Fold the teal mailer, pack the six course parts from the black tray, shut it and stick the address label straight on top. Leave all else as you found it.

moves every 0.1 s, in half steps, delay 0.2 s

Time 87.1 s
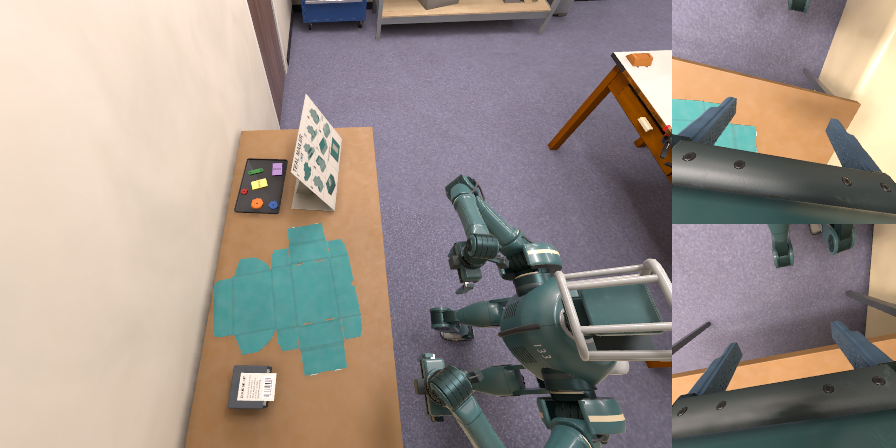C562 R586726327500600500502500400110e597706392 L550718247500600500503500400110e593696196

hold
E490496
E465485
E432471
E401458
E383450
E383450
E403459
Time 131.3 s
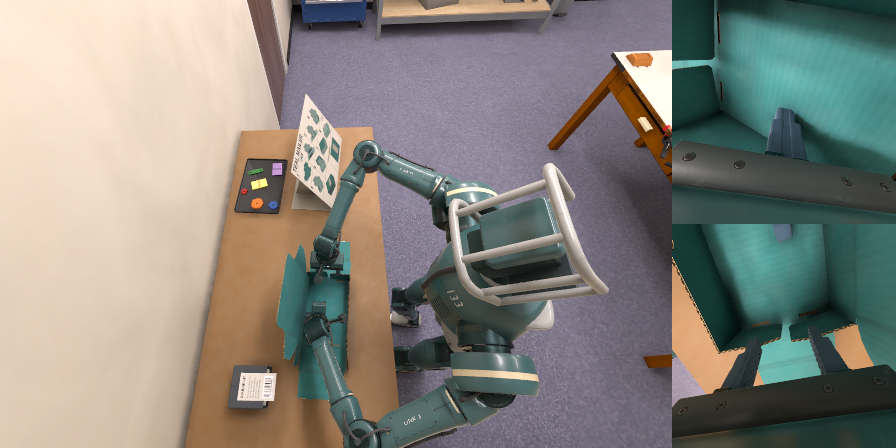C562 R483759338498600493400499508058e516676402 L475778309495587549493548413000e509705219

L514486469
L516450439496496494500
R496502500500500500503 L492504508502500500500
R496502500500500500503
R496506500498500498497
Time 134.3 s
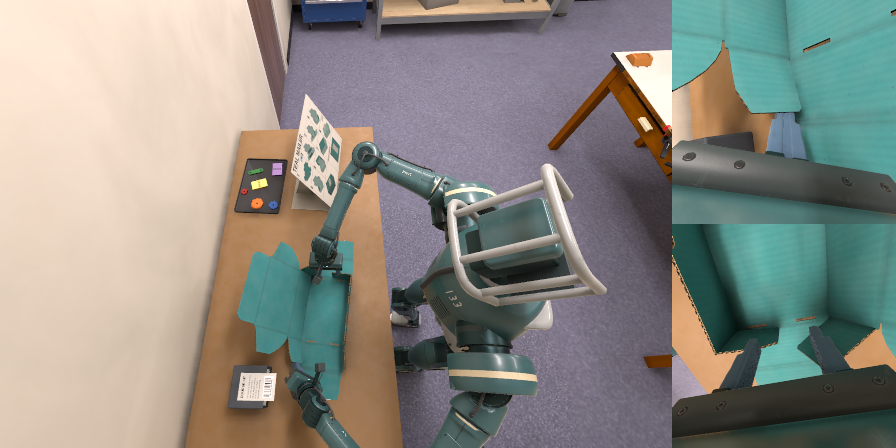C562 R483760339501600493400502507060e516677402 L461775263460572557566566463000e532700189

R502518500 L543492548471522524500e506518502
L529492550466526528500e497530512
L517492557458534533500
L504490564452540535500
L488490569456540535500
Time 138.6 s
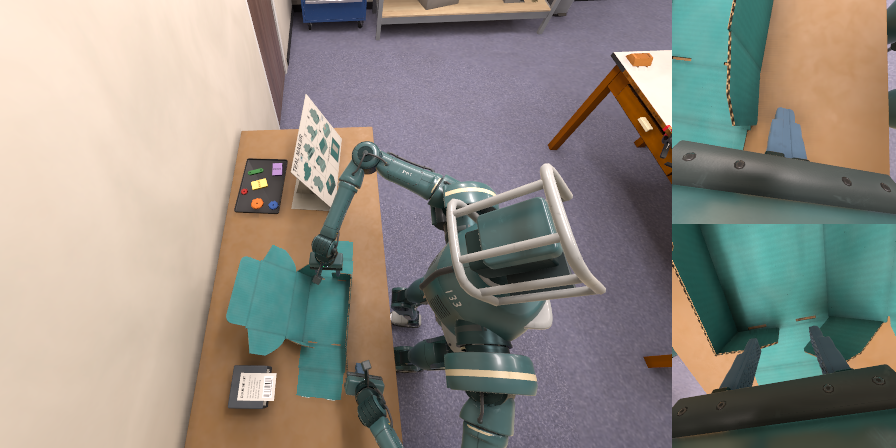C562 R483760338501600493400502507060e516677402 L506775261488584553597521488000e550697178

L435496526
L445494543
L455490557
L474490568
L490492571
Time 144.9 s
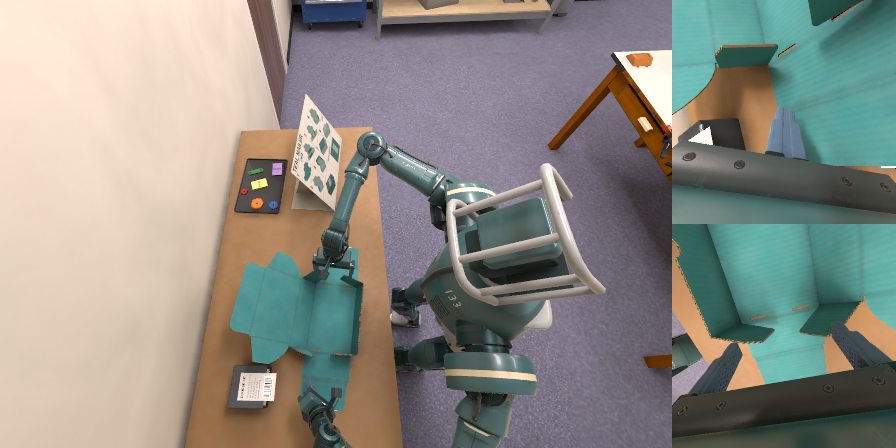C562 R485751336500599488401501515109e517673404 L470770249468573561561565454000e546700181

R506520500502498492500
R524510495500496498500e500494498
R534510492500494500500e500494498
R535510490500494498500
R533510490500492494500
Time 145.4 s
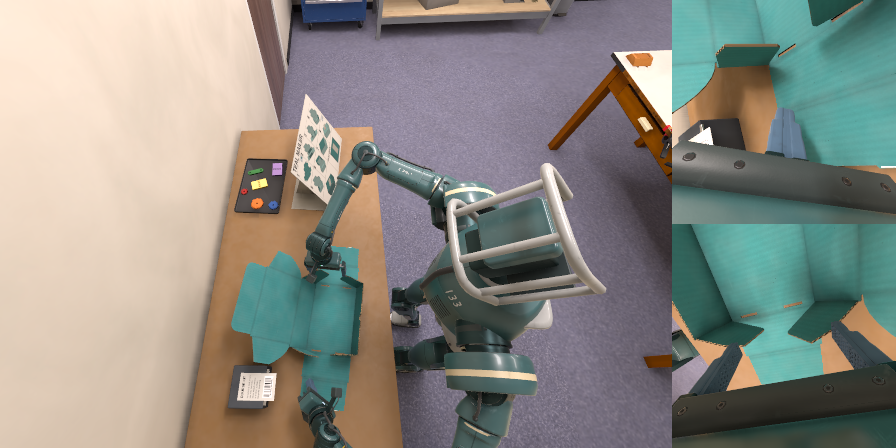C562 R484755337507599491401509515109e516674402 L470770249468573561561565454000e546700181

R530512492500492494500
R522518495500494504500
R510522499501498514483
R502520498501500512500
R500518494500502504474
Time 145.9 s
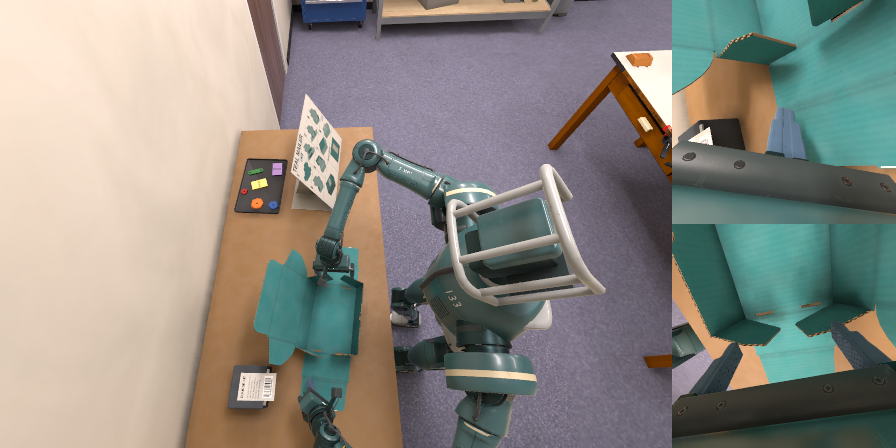C562 R490756335504600493401504510109e516674402 L470770249468573561561565454000e546700181

R500518492500502498500
R500518492500502498479
R500522492500504500500
R500522492500504500492
R500524494500504500500
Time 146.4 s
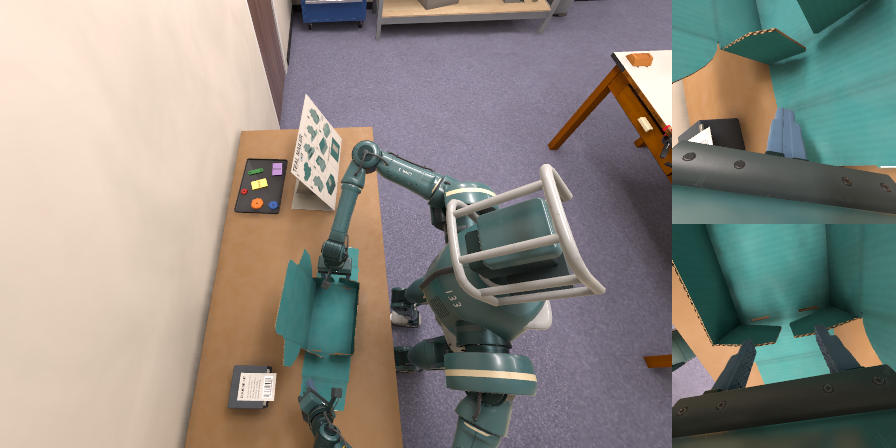C562 R490759333500600493401500512063e515675401 L470770249468573561561565454000e546700181

R500524496
R500524498
hold
hold
L504514532494502504500
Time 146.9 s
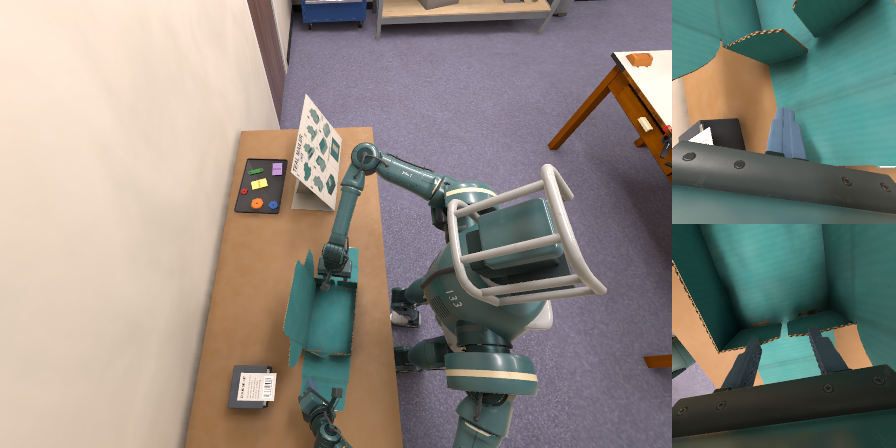C562 R489759332499600493401500514058e515675400 L470770249468573561561565454000e546700181

L512522561489504511500
L516516571483508519500
L518504559479510525500e481496509
L518498561474516530500
L514496563462528534500
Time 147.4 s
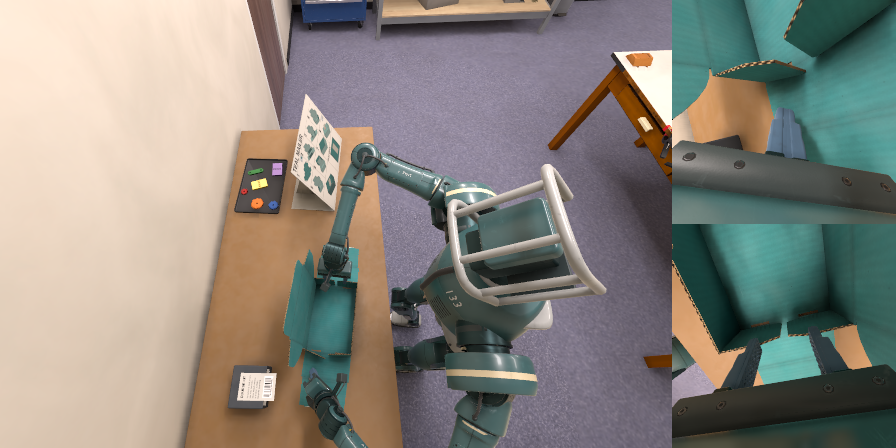C562 R489759332498600493401499514058e515675400 L473773260463575555552566446000e542701183

L504494566454538537500
L488490569456540539500
L476490568462536534500
L469492552470524528500
L470494536479514521500
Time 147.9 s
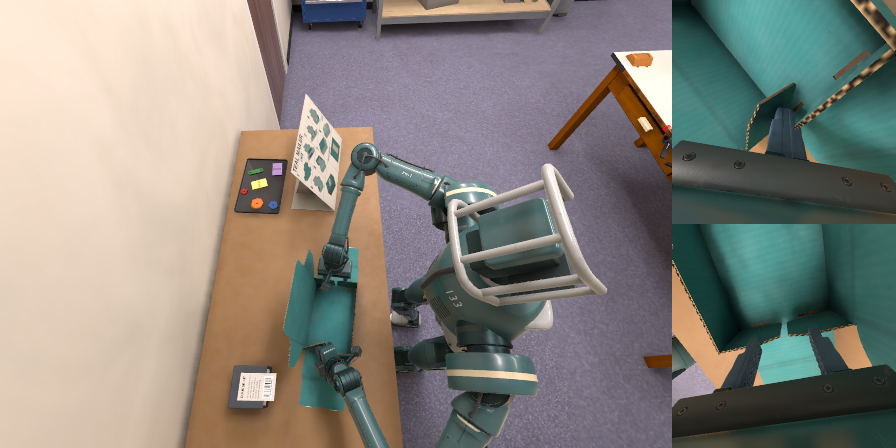C562 R489759332498600493401499514058e515675400 L474771277452578541512552416000e531707192

L481498517491506513500
hold
hold
L510498495506496494500
L541486482515486479500
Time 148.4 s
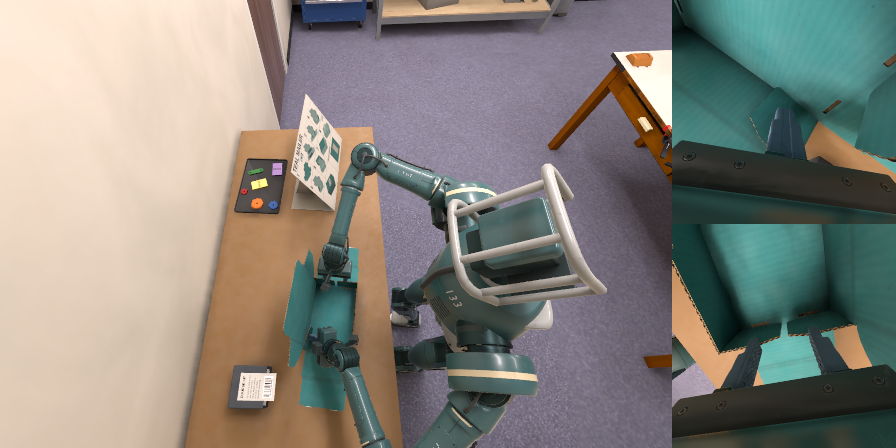C562 R489759332498600493401499514058e515675400 L470770283446576536497542409000e527709196

L560470472524472466500
L550454473525460456500
R500524498500500498505 L533444480525452448500
R499524490 L521438483523450447500
R499526482500498498509 L516446471521444447500e505466486
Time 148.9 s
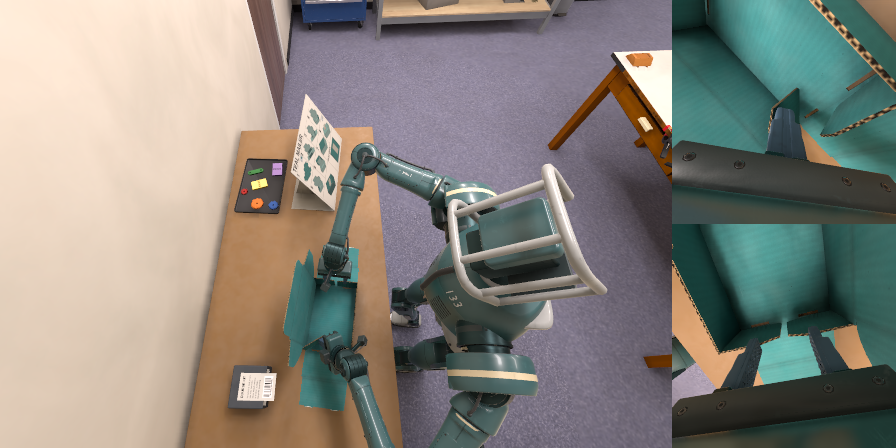C562 R489759332498600493401499514059e515675400 L481762278457582538529553420000e533703189

R499526478 L503470450513434453500e509472485
R499528480502500498513 L494492430505422456500e513480485
R499526484 L489500424503418458500e513488489
R501528488502500496514 L489502424501418458500e511488489
R502526492 L489504424501418458500e510490491
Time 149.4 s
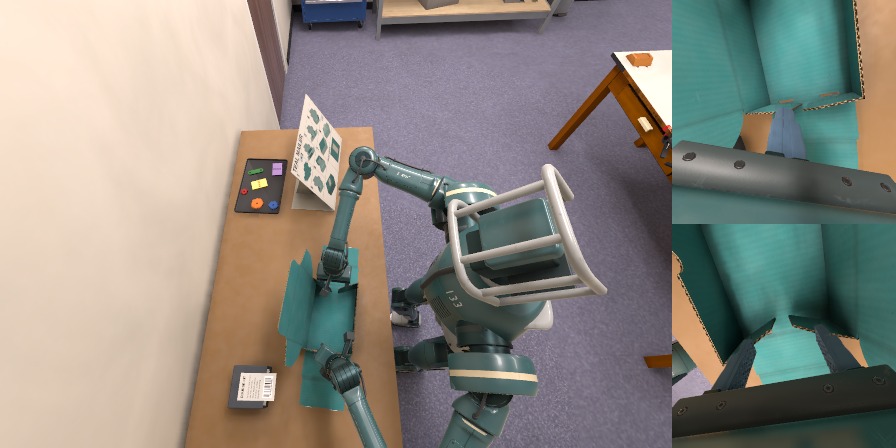C562 R488759326497600493401498513080e512675395 L483753266474592530586536463000e536697185

R502526496502500496510 L490506426502416460500e510490491
R502524498 L492510428500416466500
R502526500 L492514430498414470500
L490520436495412478500
L490524438491410483500
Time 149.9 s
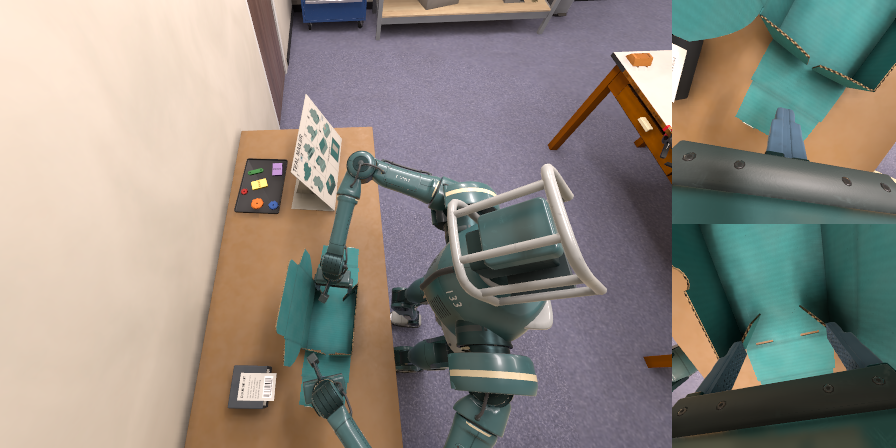C562 R488759323498600493401499513098e511676392 L481754247489598517593504536000e538695183

R504522504 L490526440491410485500
L490528440491408485500
L490530440489410487500
L493526450491424489500
L496514472496456492500
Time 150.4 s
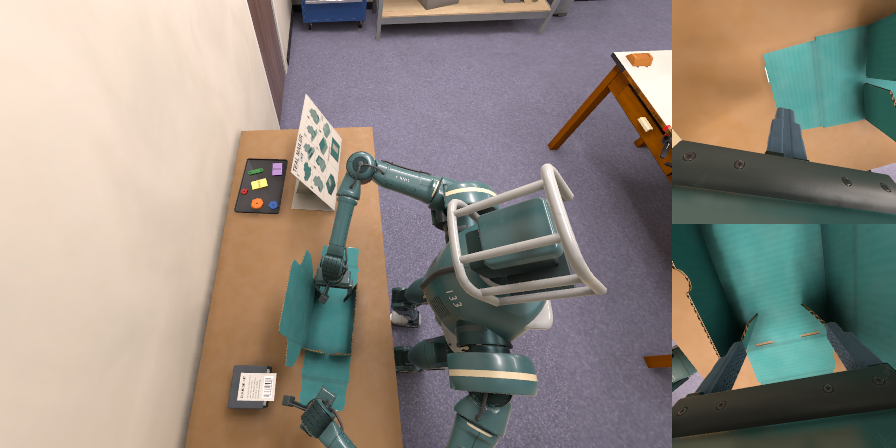C562 R488759323498600493401499513098e511676392 L479761229498600503530498596000e539696183

hold
hold
hold
hold
hold
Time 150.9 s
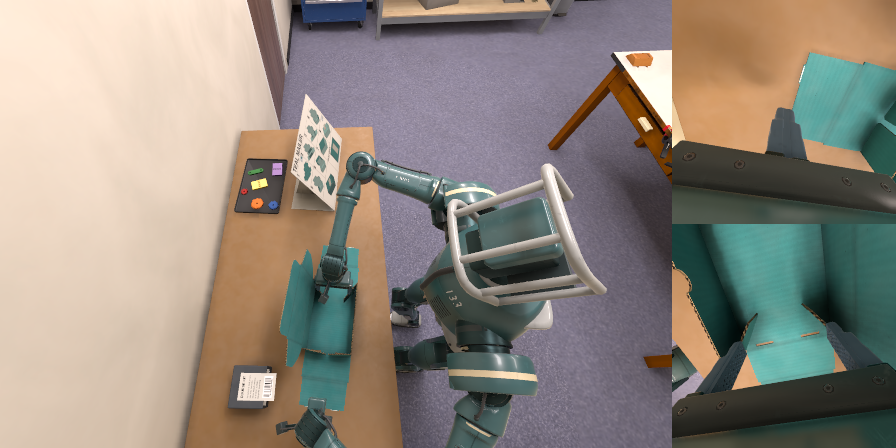C562 R488759323498600493401499513098e511676392 L479762225500600500511500599000e539697183

L496502502
hold
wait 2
L500534502498500500500
L502564504496500500500e494514506
L504576504
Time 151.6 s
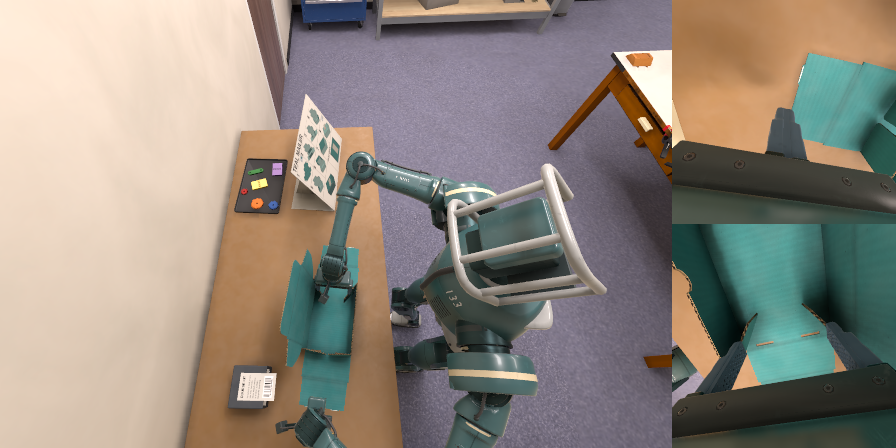C562 R488759323498600493401499513098e511676392 L479764226500600500511500599000e539697184

L502566502498500502500
L502552502
L500538504
L499520514
L499514524
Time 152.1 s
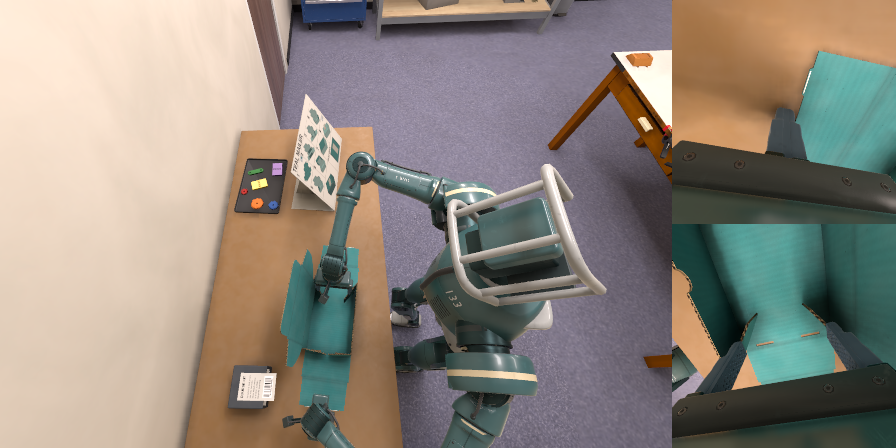C562 R488759323498600493401499513099e511676392 L480779226499600498511502599000e537702186

R502522504 L502512526
L502510526
hold
L501506516
hold
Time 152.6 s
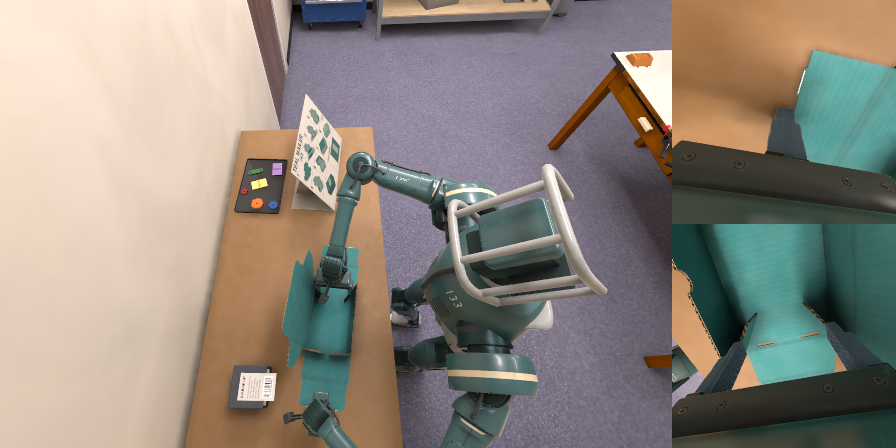C562 R488759323498600493401499513098e511676392 L480779228499600496510504599000e536702186

L499502514
L499498514
L501492514
L499484514
L499478512504500498500
L499474516508500498500
L499472518510502499500
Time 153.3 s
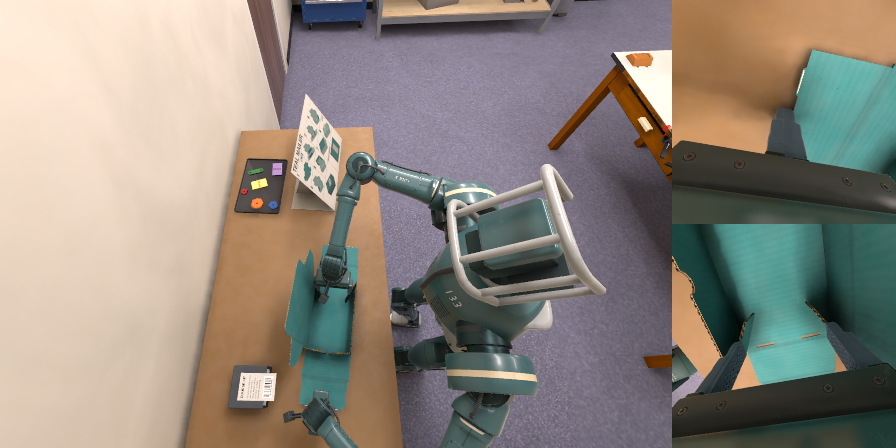C562 R488759323498600493401499513099e511676392 L480777229499600497510503599000e537702186

L501470522510502499500
L502468526510500499500
L502468534512500499500
L502470538514502497500
L503474544514502497500
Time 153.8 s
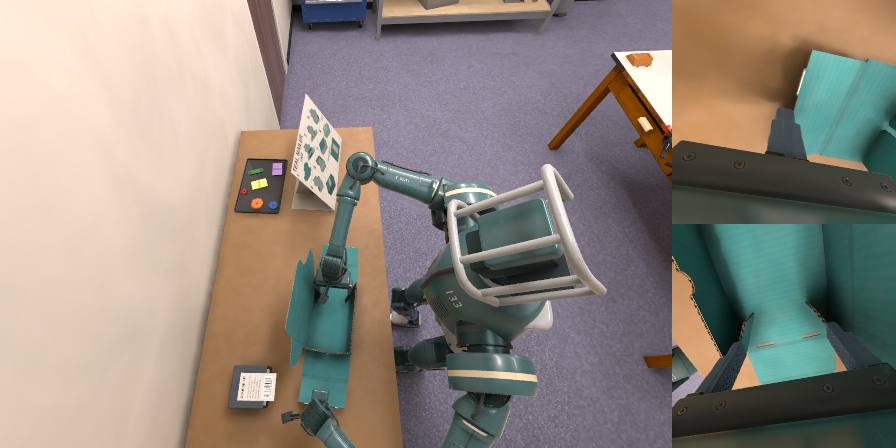C562 R488759323498600493401499513099e511676392 L480769231500600502510498599000e538699185

L503480544512502497500
L502492534510500499500
L501502520
hold
hold
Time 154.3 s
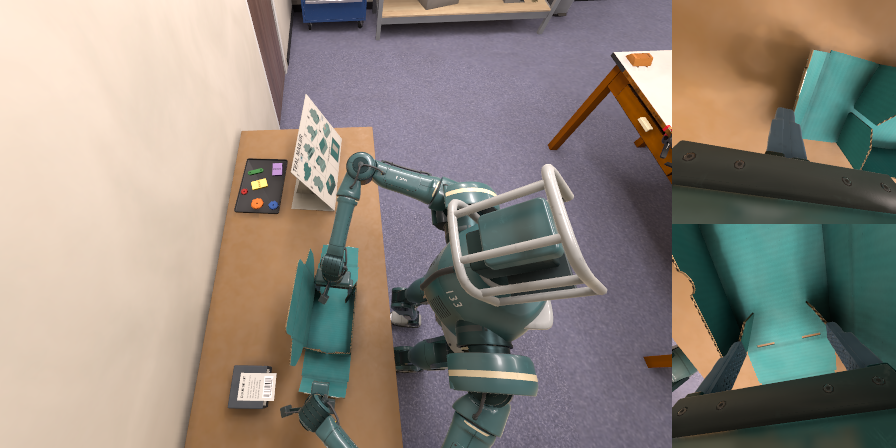C562 R488759323498600493401499513099e511676392 L481763238501599511510489599000e537699185

L499506512530502496500
L499510520560502492500
L499516516572500492500
L499524514570500492500
L499536510560500494500
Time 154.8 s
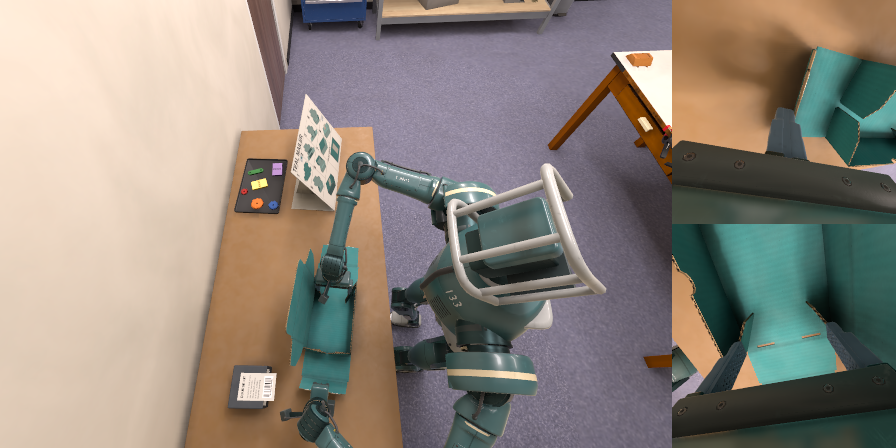C562 R488759323498600493401499513099e511676392 L481765241505593537510463592000e542700183

L497548512550500497500
L499548514534500498500
L501542518518500497500
L499510518506500500500
L501482518502500500520
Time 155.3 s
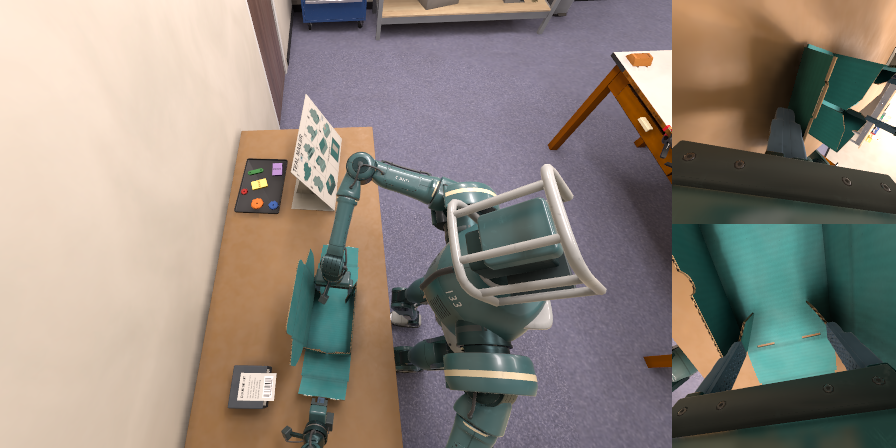C562 R488759323498600493401499513099e511676392 L481775244508568573508427568000e543710186

L499466516
L501464514502500500540
L501468522508500498540
L502472530514500497536e498496500
L502480536516500497500e496500502
